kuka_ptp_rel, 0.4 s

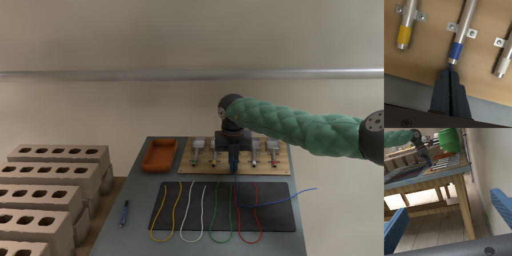R joints -26 13 -11 121 88 -41 100, 475 -51 930, 56 83 -7, 83 -56 -3, 110. L joints 22 49 -22 73 58 -76 145, 767 648 843, 14 -10 -98, -58 -82 0, 1. Torso joints 902. Camera -308 1452 1544, 79 -48 -39, -54 -84 -5

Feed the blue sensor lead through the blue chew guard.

L: PTP_REL {A1 0.67, A2 -0.36, A3 -0.33, A4 -0.60, A5 0.00, A6 -0.31, A7 -1.17}
L: GRIP(22.3)
